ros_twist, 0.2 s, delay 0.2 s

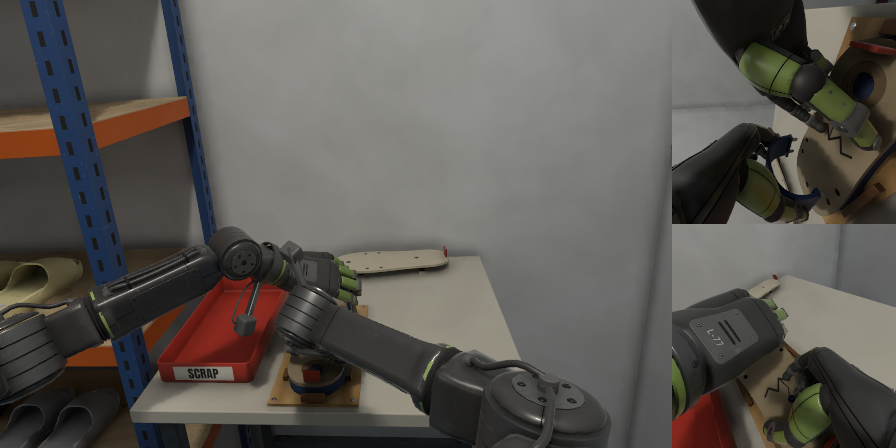R 633 74 849, 32 66 -68, 78 -59 -21, 39, tips 15 9 124, 16 83 125, 6 44 74, -10 40 66, -21 39 60. L 724 87 880, 69 18 -70, -25 97 1, 83, tips 15 0 125, 20 -99 125, 4 -97 125, -12 -92 122, -28 -93 108. Base. Camera 10 -244 1299, 87 36 -33, 36 -93 -8

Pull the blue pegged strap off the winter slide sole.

right_twist: {linear: {x: -0.001, y: 0.000, z: 0.007}, angular: {x: 0.00, y: 0.00, z: 0.00}}
right_gripper: {position: 0.041}
right_thumb: {thumb_x: 0.004, thumb_y: 0.024, thumb_z: -0.001}
right_index: {index_x: 0.030, index_y: -0.070, index_z: 0.013}
right_middle: {middle_x: 0.000, middle_y: 0.000, middle_z: 0.000}
right_ring: {ring_x: 0.000, ring_y: 0.000, ring_z: 0.000}
right_little: {little_x: 0.000, little_y: 0.000, little_z: 0.000}
left_twist: {linear: {x: 0.001, y: 0.003, z: 0.016}, angular: {x: 0.00, y: 0.00, z: 0.00}}
left_gripper: {position: 0.068}
left_thumb: {thumb_x: -0.008, thumb_y: 0.031, thumb_z: 0.018}
left_index: {index_x: 0.004, index_y: -0.022, index_z: 0.007}
left_middle: {middle_x: 0.000, middle_y: 0.000, middle_z: 0.000}
left_ring: {ring_x: 0.000, ring_y: 0.000, ring_z: 0.000}
left_little: {little_x: 0.000, little_y: 0.000, little_z: 0.000}
cmd_vel: {linear: {x: 0.000, y: 0.000}, angular: {z: 0.00}}
